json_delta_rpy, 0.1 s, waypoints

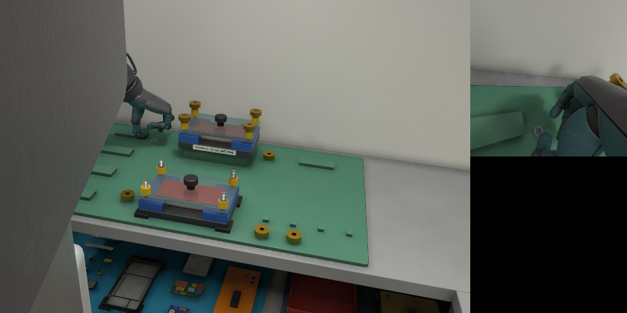R 843 -101 27, 0 0 -100, 50 -87 0, 8, tips 18 28 104, 18 67 105, 7 36 87, -9 31 79, -18 32 71. Base. Camera -204 -227 536, 88 -7 -47, -5 -100 5

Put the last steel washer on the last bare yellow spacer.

{"arm": {"position": {"x": -0.3, "y": 0.1, "z": -7.5}, "rotation": {"roll": 0.1, "pitch": -0.1, "yaw": -0.3}, "grip": 0.08, "thumb": {"thumb_x": -0.9, "thumb_y": 0.7, "thumb_z": 0.3}, "index": {"index_x": -0.2, "index_y": -0.5, "index_z": -0.6}, "middle": {"middle_x": 0.0, "middle_y": -0.1, "middle_z": -0.5}, "ring": {"ring_x": -0.3, "ring_y": 0.3, "ring_z": -1.3}, "little": {"little_x": 0.2, "little_y": 0.1, "little_z": 0.5}}, "base": {"forward": -0.2, "left": 0.1, "turn_left": 0.0}}
